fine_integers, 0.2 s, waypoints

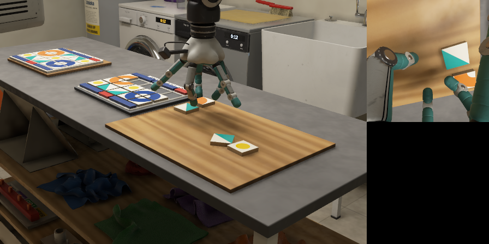R 552 -208 62, 1 1 -100, 100 4 1, 57, tips 0 -37 147, 113 -37 129, 22 30 146, -22 30 147, -111 -36 131. Base. Camera -452 -782 436, 79 49 -36, 53 -85 1
55157,-20791,6236,21750,22643,207,5749,0,-3675,14681,11305,-3689,12894,2170,2951,14642,-2195,2961,14659,-11100,-3597,13097,0,0,0

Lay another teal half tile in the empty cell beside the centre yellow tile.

51376,-24880,6150,20823,23456,83,5821,0,-3687,14680,11391,-3711,12799,2140,3041,14715,-2205,3029,14731,-11295,-3653,12900,2,2,0
